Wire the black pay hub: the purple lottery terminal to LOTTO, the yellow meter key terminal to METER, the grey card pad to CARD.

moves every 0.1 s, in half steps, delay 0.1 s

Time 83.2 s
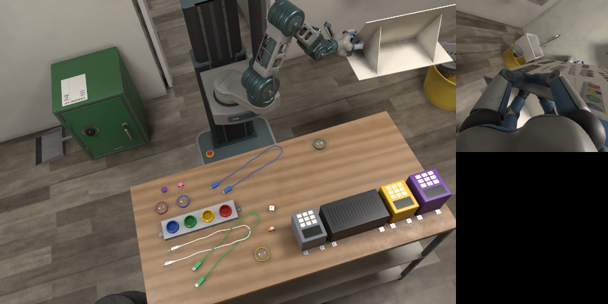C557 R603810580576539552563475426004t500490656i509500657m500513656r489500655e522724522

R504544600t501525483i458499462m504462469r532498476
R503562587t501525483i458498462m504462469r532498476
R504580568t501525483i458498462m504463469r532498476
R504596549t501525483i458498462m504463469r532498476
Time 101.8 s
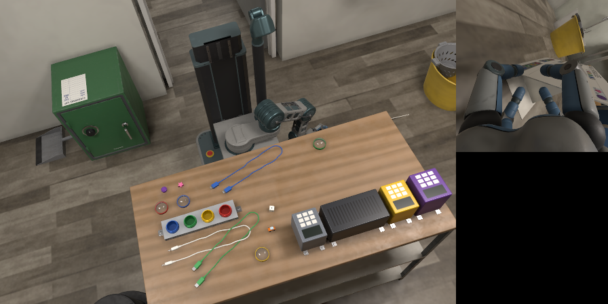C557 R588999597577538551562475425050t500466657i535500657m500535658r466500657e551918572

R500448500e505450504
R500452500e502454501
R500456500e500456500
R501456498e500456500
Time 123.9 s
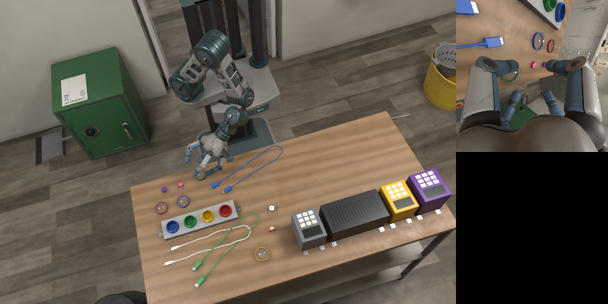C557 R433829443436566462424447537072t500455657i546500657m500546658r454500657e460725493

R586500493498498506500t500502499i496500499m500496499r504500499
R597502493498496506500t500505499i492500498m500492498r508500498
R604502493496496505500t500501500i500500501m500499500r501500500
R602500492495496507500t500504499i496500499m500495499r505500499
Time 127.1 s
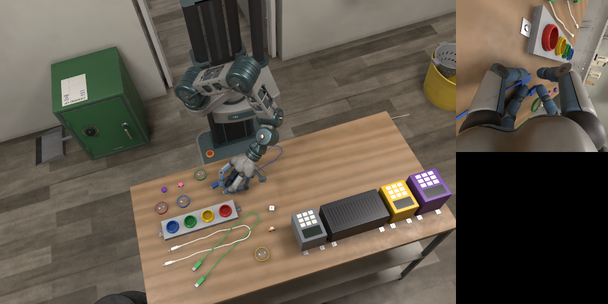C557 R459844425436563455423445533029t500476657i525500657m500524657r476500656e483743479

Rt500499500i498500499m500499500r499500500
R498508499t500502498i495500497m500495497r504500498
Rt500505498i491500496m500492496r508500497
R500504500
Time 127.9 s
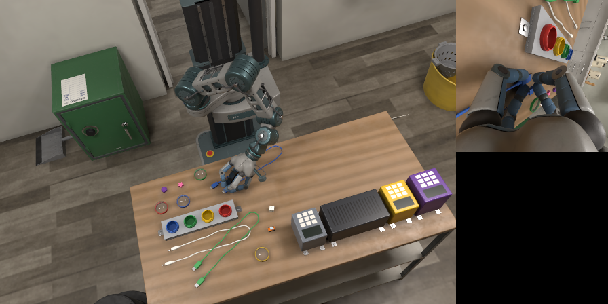C557 R459841426437563455423445532018t500478656i514500653m500515653r478500656e483742479

R505458504i506500503m500506503r501500500
Rm500504501r502500499
Ri502500501m500502501r502500499
Rt500501499
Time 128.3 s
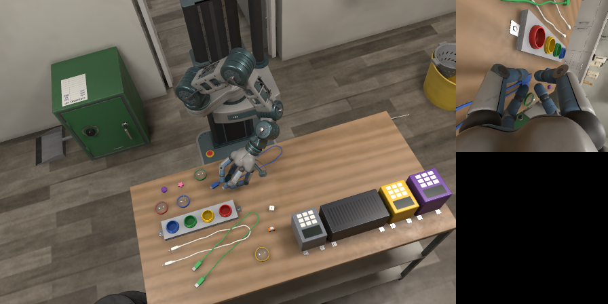C557 R460835426437563455423445532024t500477657i520500656m500520655r477500656e480737482

hold
R503482499500496500500t500502499i499500500m500499500r503500499
R505454498500490500500
R508424497500482500500
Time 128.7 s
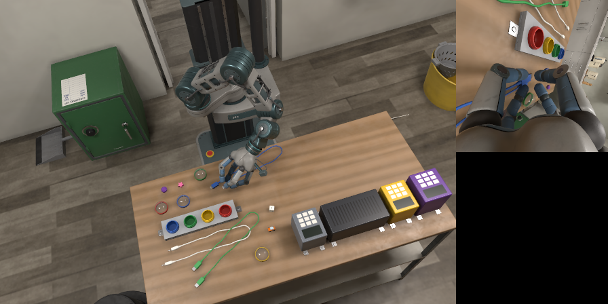C557 R460832426438563454422445531024t500477657i519500656m500520656r477500656e479736482

R508404495500474500500
R509392493499470502500r504500499
R511390494499468502500t500503499i499500499m500498499r505500498
R517390494499468502500t500504499i497500499m500497499r506500498
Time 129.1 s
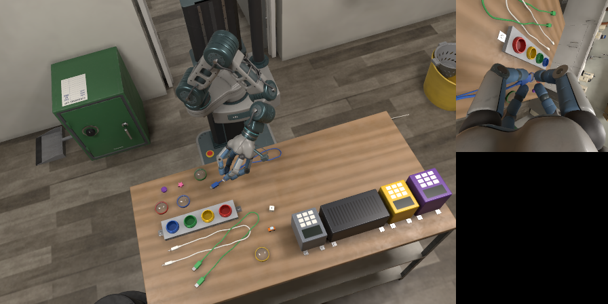C557 R462812425448563443418445515023t500477656i519500656m500519656r477500656e467724490

R526392495499466502500i497500498m500496498r507500497
R541400499499464502500t500505498i496500498m500496498r508500497
R559412502500462500500t500506498i496500498r509500496
R578430505500462500500m500498499
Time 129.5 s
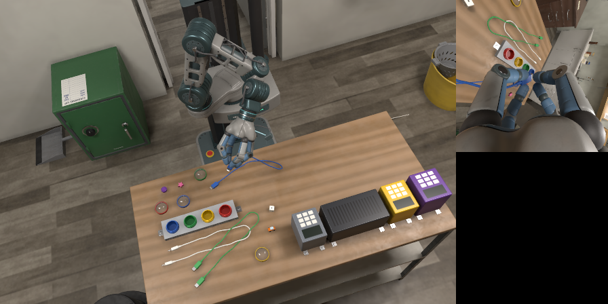C557 R469790424464563431417445494018t500478657i515500654m500515654r478500656e450715496

R591450508499462502500t500505498
R599470511499462502500
R603488512499462502500
R602500514498462499500t500504498i502500500m500501500r507500497
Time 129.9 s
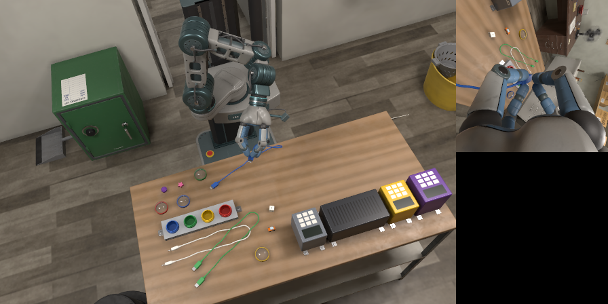C557 R489781425483563424422445471017t500478657i513500653m500514653r478500656e447714497

R602508514498460499500t500502499i505500502m500504502r503500499e517496485
R599512515500460500500i504500502m500503502r505500499e515496482
R598512513503460499500t500504499i501500501m500501501r506500498
R597514514501462498500t500503499i501500500m500501500r506500498
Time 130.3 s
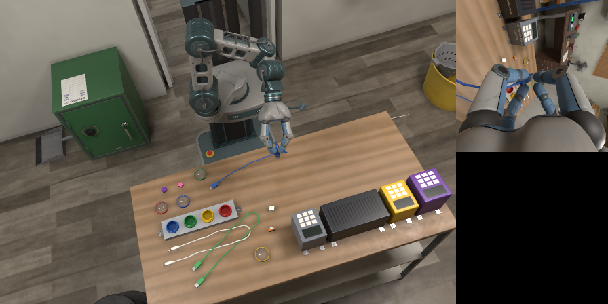C557 R511782428505563422433444451020t500478657i517500655m500517655r477500657e451713494

R598514513500462500500i499500499m500499499r506500497
R601522511500460500500t500504498i498500499m500498499r508500496
R600526509500460500500t500505498i497500499m500497499
R596532507501460498500i497500499
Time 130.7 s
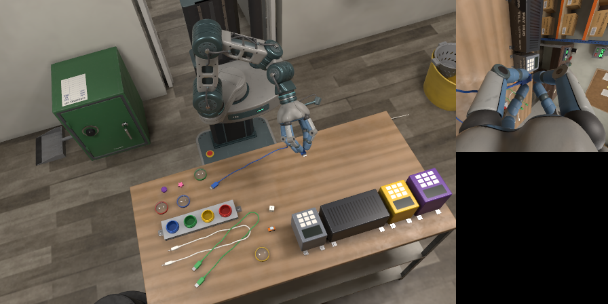C557 R532786431526563427449444434019t500478657i516500654m500516654r478500656e457714492

R597540504501460498500
R594550500501460498500r508500497
R593558498500462500500
R590560490500462500500
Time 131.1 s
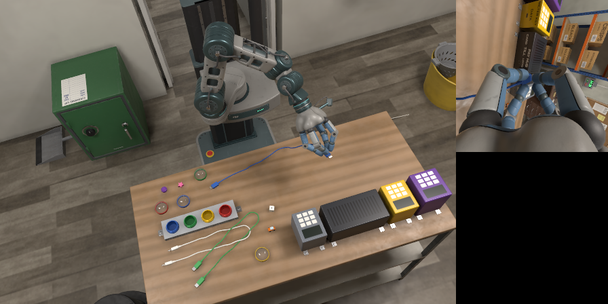C557 R553795432545563437469444423017t500478657i514500653m500514653r478500656e466715490

R589560481501462498500
R588552468501466498500
R589542453501468498500
R586530444501468498500
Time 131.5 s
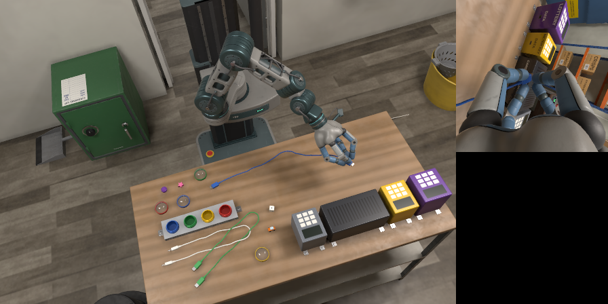C557 R572807428559563450490444418017t500478657i514500653m500514653r478500656e480720483

R577518435501472498500
R561508438500480500500
R549502446500488500500
R532500463
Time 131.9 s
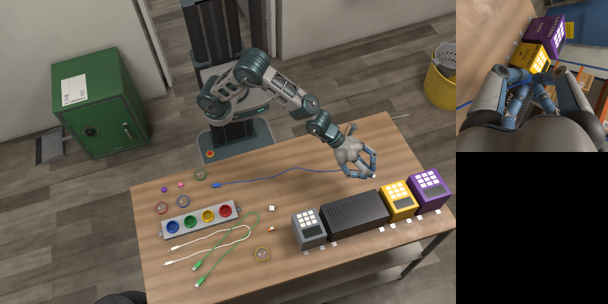C557 R588811416567563461504445417017t500478657i514500653m500514653r478500656e491727471

hold
Rt500504498i501500500m500501500r507500497
R499498497t500502499i505500502m500505502r503500499
Ri506500502r502500499
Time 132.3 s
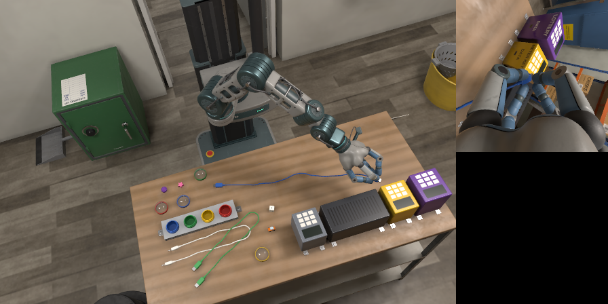C557 R591810413568563462505445417017t500478657i514500653m500514653r478500656e494730467

Rm500504502
Rt500502500i502500501
hold
hold
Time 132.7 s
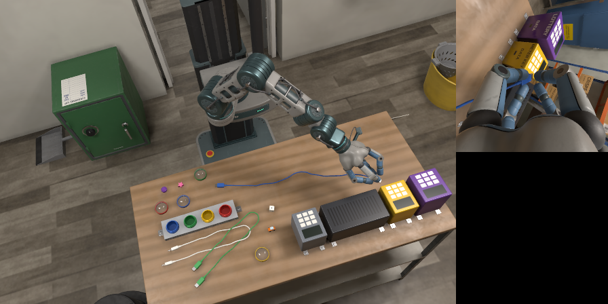C557 R591811413568563462505445417022t500477657i519500655m500518656r477500657e494730467

R514508491
R531514482e525526486
R536520480
R530518484
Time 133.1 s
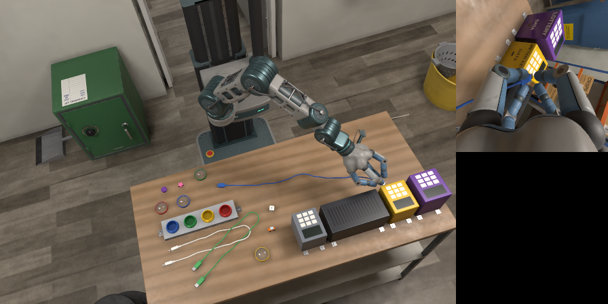C557 R595813410568563462505445417022t500477657i519500655m500519656r477500657e497732466

R522516487t500502499
R519516490
R510516495
R503518497
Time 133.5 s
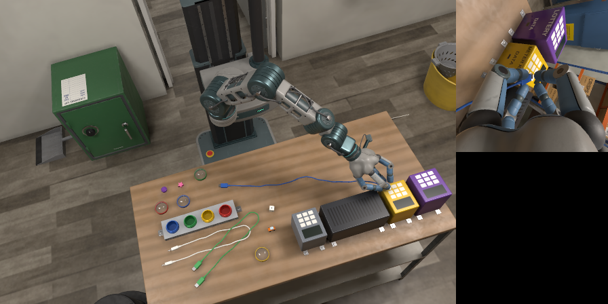C557 R600816408568563462505445417022t500477657i519500655m500519656r477500657e502737463

R498518499
R497516501
R497516501t500502499i499500500m500499500r504500499
R498514499502500501500t500503499i498500499m500498499r505500498
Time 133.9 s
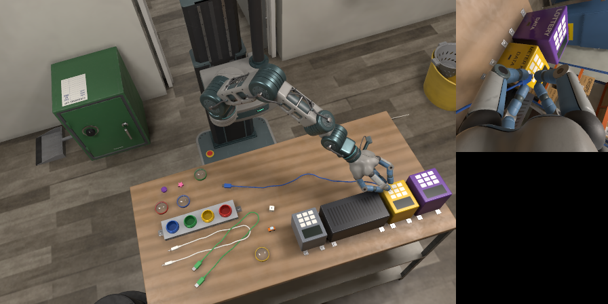C557 R600818408568562462504444417022t500478657i519500655m500519656r478500656e503738463

Ri497500499m500497499r506500498
Rt500504498i496500498m500497498r507500497
R499512502i496500498m500497498
Rt500505498m500497498r508500497
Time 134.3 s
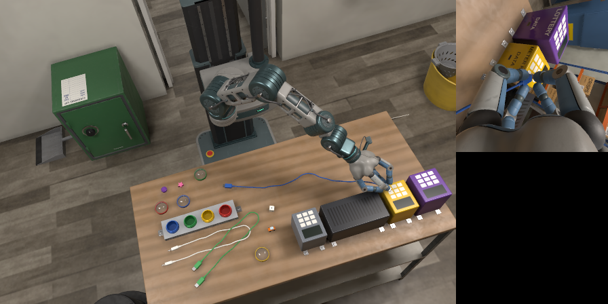C557 R600818408568562462504445417018t500478656i516500654m500516654r478500656e503738462

R499510502
R500508500
R500506500
R500500500
R501492498
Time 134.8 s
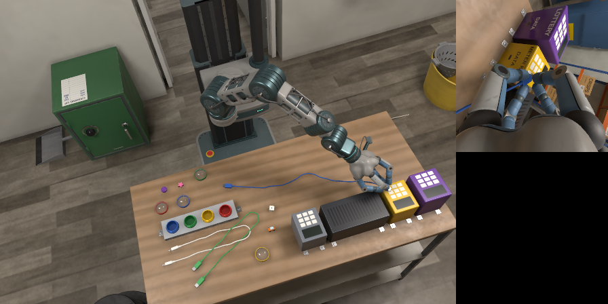C557 R600818408568563462504445417016t500478656i514500653m500514653r478500656e503738462

R496488511500502500500
R491486535500504500500t500503499i503500502m500503502r505500498
R488490553500514500500t500501500i505500503m500506503r502500500
R488494558500526500500r502500499
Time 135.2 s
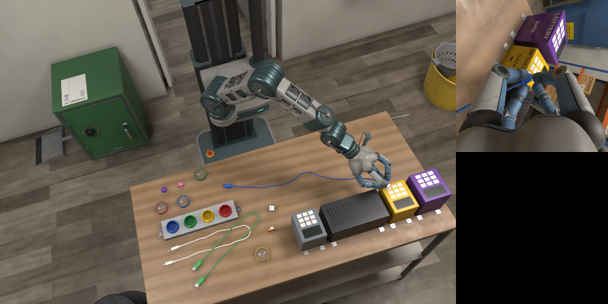C557 R598816412567563461502445416018t500478657i515500654m500515654r478500656e502736465

R493500557500534500500t500503499i502500501m500502501r504499499
R496504554498536499500t500504498i499500499m500499499r506499497
R498510549497538501500i498500499m500497499
R502516544499540502500t500505498i497500499m500497499r508499497
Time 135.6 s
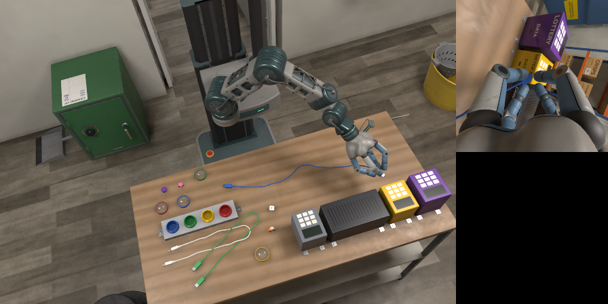C557 R597816423557562446483445418021t500478657i517500655m500518655r478500657e506732476

R509522538500540500500i496500498m500496498r508499496
R515530534498538499500r509499496
R518536524497538501500t500505498
R521542512497538501500r508499497
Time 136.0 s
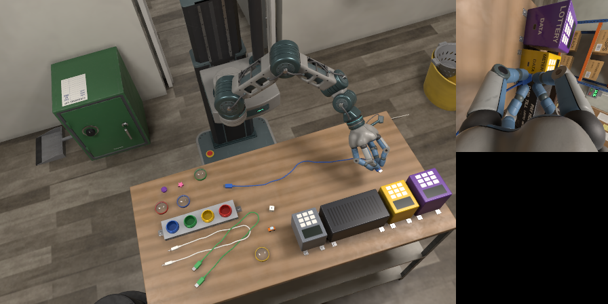C557 R598821430540562433462445426017t500478657i514500653m500514653r478500656e518737486

R522546498498536499500
R521548480500530500500i501500501m500501501r506499498
R519542469500520500500t500502499i505500502m500504502r503499499
R514534465i506500502m500505502r502499499
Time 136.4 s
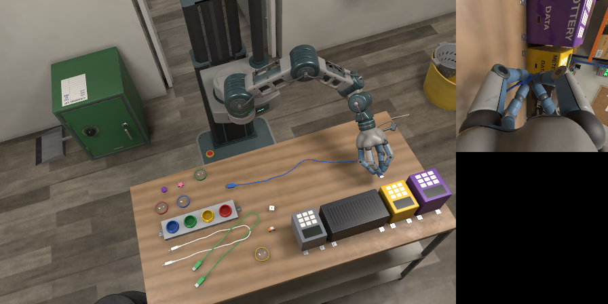C557 R602831428523562425446444437018t500478657i514500654m500514653r478500657e535748491

R508522473i504500501r503499498
R503510486i502500501r503499498
Rr503499499
Rr503499499
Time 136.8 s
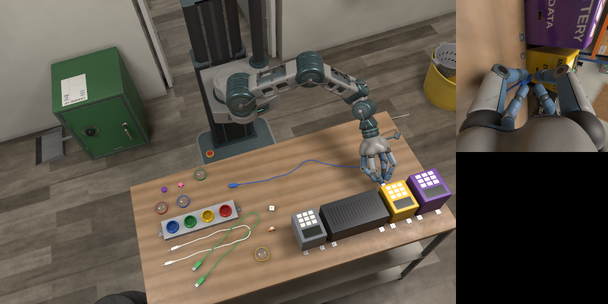C557 R604835424521562425444444438022t500477657i519500655m500518655r477500656e539754489

R498498499r504499499
hold
R501500498
R508500490502500501500
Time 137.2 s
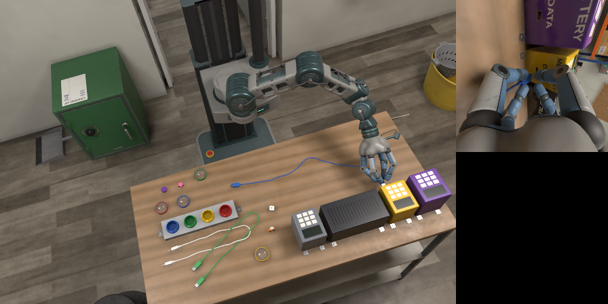C557 R604835423522562425444444438022t500477657i519500656m500519655r477500657e539753488

R514502482504500501500
R513502477
R510502480
R507500488
